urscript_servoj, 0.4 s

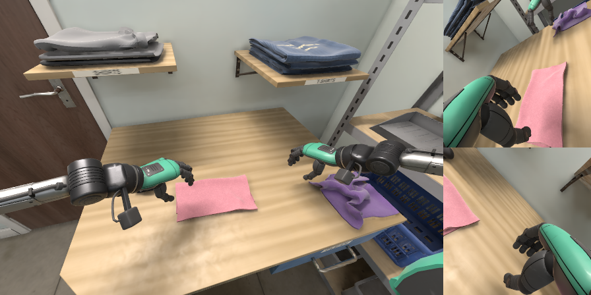R joints 41 104 -61 124 74 -14 13, 431 -351 915, 20 7 -98, 91 36 21, 46, tips 15 17 125, 21 77 126, 4 77 125, -13 78 121, -28 80 109. L joints 88 59 -101 126 56 -28 24, 420 31 925, 14 -22 -96, -51 82 -26, 49, tips 15 -15 125, 21 -79 125, 4 -79 125, -13 -79 121, -28 -82 109. Torso joints 268. Base. Head -12 36. Camera 129 -18 1329, 73 -17 -66, -21 -98 2
servoj([0.7128, 1.8123, -1.0579, 2.1670, 1.2956, -0.2528, 0.2219]) # right
rq_move(134) # right
set_thumb([0.015, 0.017, 0.125]) # right
set_index([0.021, 0.077, 0.126]) # right
set_middle([0.004, 0.077, 0.125]) # right
set_ring([-0.013, 0.078, 0.121]) # right
set_little([-0.028, 0.080, 0.109]) # right
servoj([1.5290, 1.0286, -1.7550, 2.2064, 0.9860, -0.4939, 0.4226]) # left
rq_move(125) # left
set_thumb([0.015, -0.015, 0.125]) # left
set_index([0.021, -0.079, 0.125]) # left
set_middle([0.004, -0.079, 0.125]) # left
set_ring([-0.013, -0.079, 0.121]) # left
set_little([-0.028, -0.082, 0.109]) # left
set_torso([0.268])
set_base([0.000, 0.000, 0.0000])
set_head([-0.2105, 0.6295])

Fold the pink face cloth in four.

servoj([0.8125, 1.7433, -1.1493, 2.2622, 0.8518, -0.3902, 0.6777]) # right
rq_move(135) # right
set_thumb([0.015, 0.016, 0.125]) # right
set_ring([-0.013, 0.077, 0.121]) # right
set_little([-0.028, 0.079, 0.110]) # right
servoj([1.4247, 1.0089, -1.6844, 2.2452, 0.7436, -0.6223, 0.6917]) # left
rq_move(131) # left
set_thumb([0.015, -0.017, 0.125]) # left
set_index([0.021, -0.077, 0.125]) # left
set_middle([0.004, -0.077, 0.125]) # left
set_ring([-0.013, -0.078, 0.121]) # left
set_little([-0.028, -0.080, 0.109]) # left
